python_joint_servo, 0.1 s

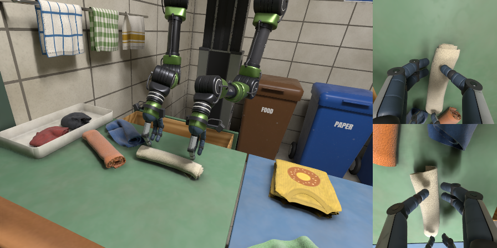R joints -20 9 97 -15 -68 -158, 568 -75 871, 2 0 -100, -100 2 -2, 23, tips 0 -20 145, 12 20 147, -12 20 147. L joints -16 9 97 -11 -67 -163, 577 99 871, 2 0 -100, 100 0 2, 22, tips 0 20 146, 12 -19 147, -12 -19 146. Torso joints 656. Base. Camera 1179 264 1273, -86 -29 -43, -36 93 8
right.servo_j([-0.345, 0.160, 1.697, -0.257, -1.180, -2.759])
right.gripper.move(0.023)
right.move_thumb(0.000, -0.020, 0.145)
right.move_index(0.012, 0.020, 0.147)
right.move_middle(-0.012, 0.020, 0.147)
left.servo_j([-0.281, 0.164, 1.692, -0.198, -1.165, -2.852])
left.gripper.move(0.022)
left.move_thumb(0.000, 0.020, 0.146)
left.move_index(0.012, -0.019, 0.147)
left.move_middle(-0.012, -0.019, 0.146)
torso.move(0.656)
base.move(0.000, 0.000, 0.000)

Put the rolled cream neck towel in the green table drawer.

right.servo_j([-0.342, 0.169, 1.677, -0.247, -1.161, -2.783])
right.move_thumb(0.000, -0.021, 0.145)
right.move_index(0.012, 0.019, 0.146)
right.move_middle(-0.012, 0.020, 0.146)
left.servo_j([-0.280, 0.180, 1.665, -0.199, -1.147, -2.849])
left.move_thumb(0.000, 0.019, 0.145)
left.move_index(0.012, -0.020, 0.147)
